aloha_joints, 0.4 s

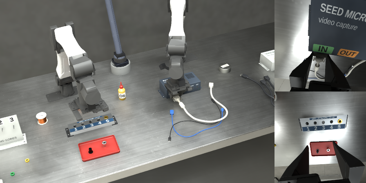R joints 1 25 75 81 90 -2, 396 -296 115, -2 1 -100, -5 100 1, 75. L joints 30 19 102 50 94 25, 356 122 30, 17 -1 -99, 9 100 0, 39. Camera 1595 -541 1075, -76 29 -59, 40 91 -6
[0.526, 0.337, 1.780, 0.873, 1.644, 0.430, 0.52, 0.014, 0.443, 1.309, 1.409, 1.563, -0.038, 1.00]

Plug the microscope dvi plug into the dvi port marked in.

[0.532, 0.327, 1.792, 0.860, 1.644, 0.430, 0.39, 0.014, 0.443, 1.309, 1.409, 1.563, -0.038, 1.00]
